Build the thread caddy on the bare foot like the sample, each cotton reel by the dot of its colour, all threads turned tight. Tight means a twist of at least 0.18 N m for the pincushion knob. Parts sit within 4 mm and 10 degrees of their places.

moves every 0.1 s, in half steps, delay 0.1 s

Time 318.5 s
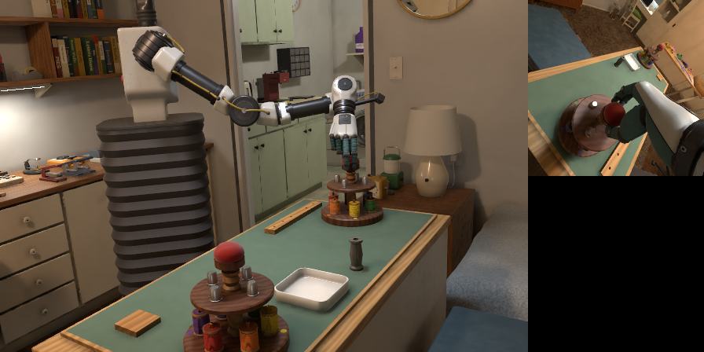C514 R556579585500600500482500402047t514516624i524579625m505578626r490543556l478542551e480542618

Rt501493500i499508500m500507499
Rt501496500i499503500m501504499r500498507l501498506
Rt501500500m501500499r500500504l500499504
Rr500500504l500500503
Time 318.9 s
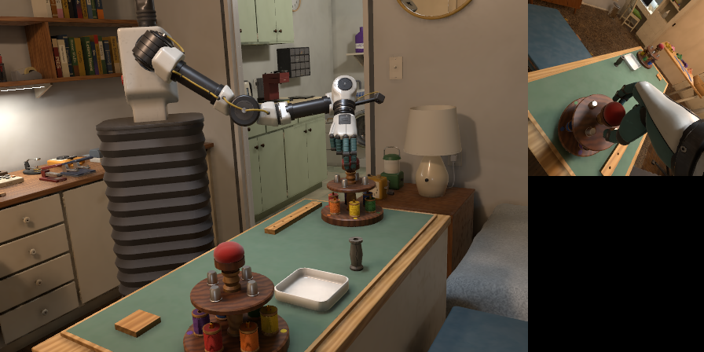C514 R556579585500600500482500402060t515509624i524585625m506584625r490541562l479540556e480542618

Ri500499500m500499500r500500502l500500502
Rr500500502
Rr500500502
Rl500500501
R495496497r500499501
R496486499502502499500r500499501
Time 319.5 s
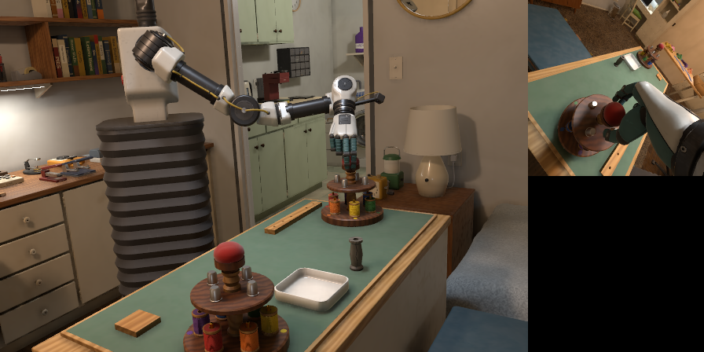C514 R556579585500600500482500402059t515510624i524584625m506583625r490541565l478540559e480542618

R498474499
R498466499l501499501
R495464497500498500500
R488468502500494500500
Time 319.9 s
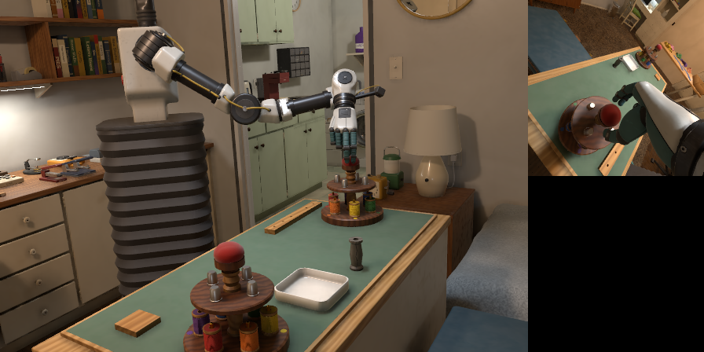C514 R556573585500600500481500402059t515510624i524584625m506583625r490540566l479539560e481541618

R481470506500486500500
R470470511500476500500
R463466515500468500500
R457468517500462500500
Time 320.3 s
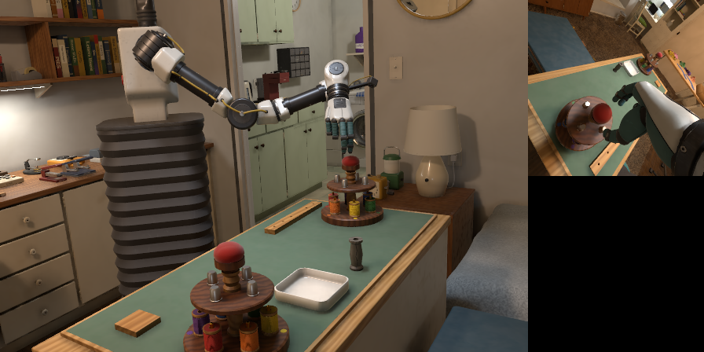C514 R552566588500600500495500400059t515510624i524584625m506583625r490540566l479539560e476547617

R456468520500460500500
R456474520501460502500
R456478520501460502500
R455484518502460499500
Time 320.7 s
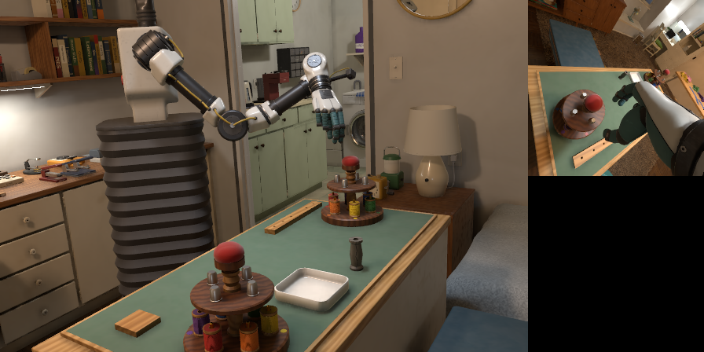C514 R544560592500600500523500403059t515510624i524584625m506583625r490540566l479539560e468555617

R455490518502462499500
R455496518500462500500
R458502519500460500500
R459506516500462500500
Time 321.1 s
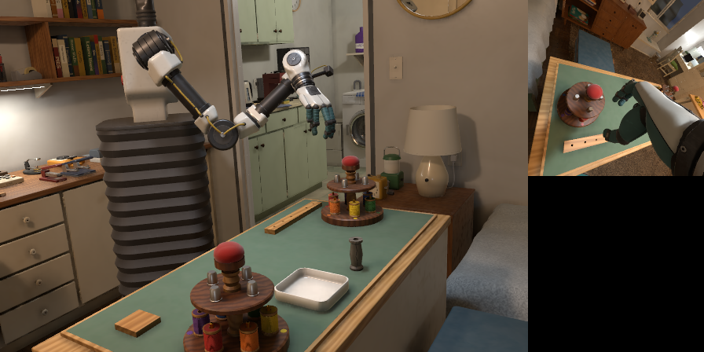C514 R536558597500600500548499412059t515510624i524584625m506583625r490540566l479539560e460561616

R460510514502464499500
R464512513502470501500
R471512509500476500500
R480512504500482500500
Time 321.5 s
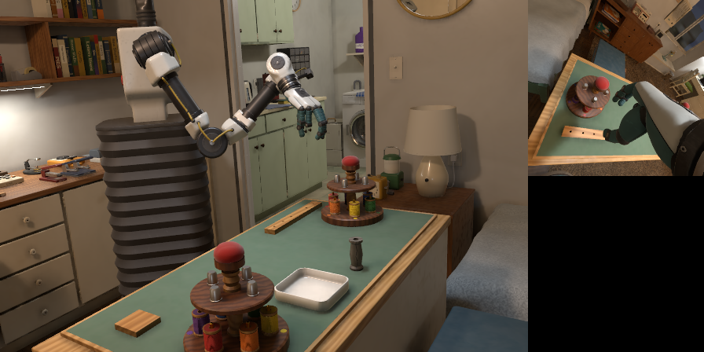C514 R529560600500600500565500424059t515510624i524584625m506583625r490540566l479539560e452566614

R488512502
R493510496502496499500
R496506495
hold
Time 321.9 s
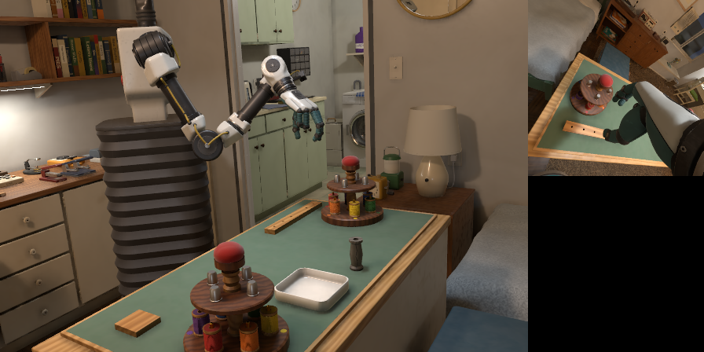C514 R528561601500600500569500428059t515510624i524584625m506583625r490540566l479539560e450567613

hold
hold
hold
R498504494500500500500
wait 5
R500504492
R499504490
hold
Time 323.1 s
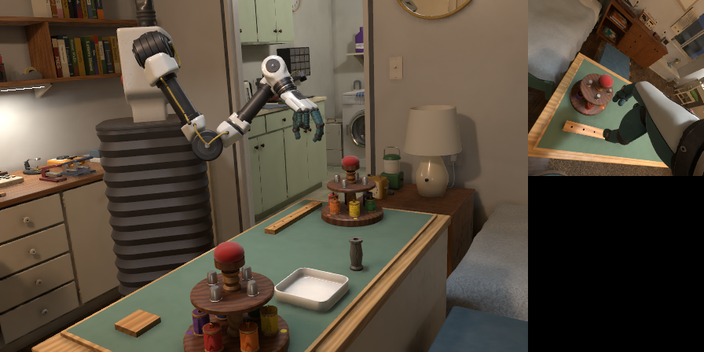C514 R528561601500600500569500428059t515510624i524584625m506583625r490540566l479539560e450567613

hold
hold
hold
hold
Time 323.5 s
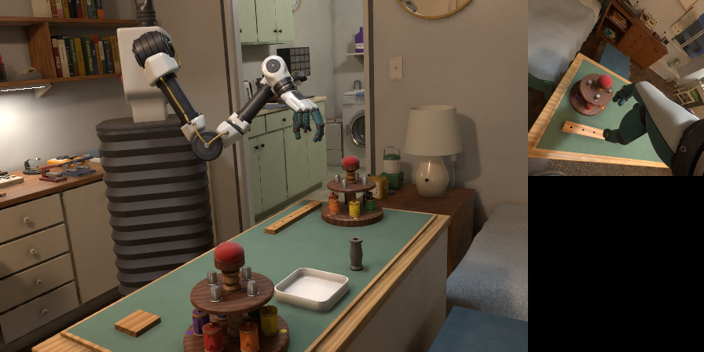C514 R528561601500600500569500428059t515510624i524584625m506583625r490540566l479539560e450567613

hold
hold
hold
hold
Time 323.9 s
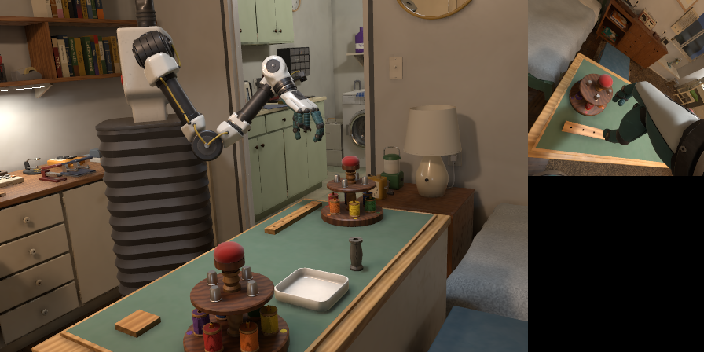C514 R528561601500600500569500428059t515510624i524584625m506583625r490540566l479539560e450567613

hold
hold
hold
hold
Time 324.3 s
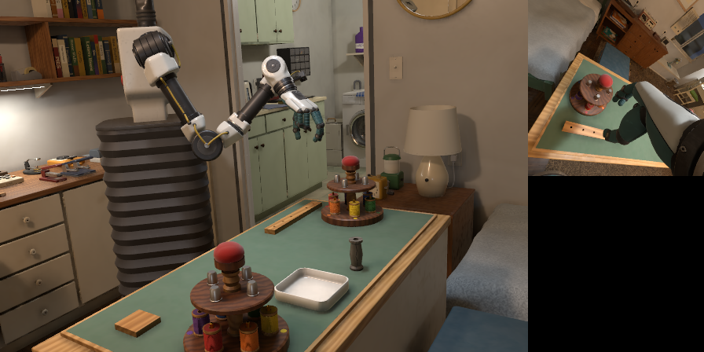C514 R528561601500600500569500428059t515510624i524584625m506583625r490540566l479539560e450567613

done
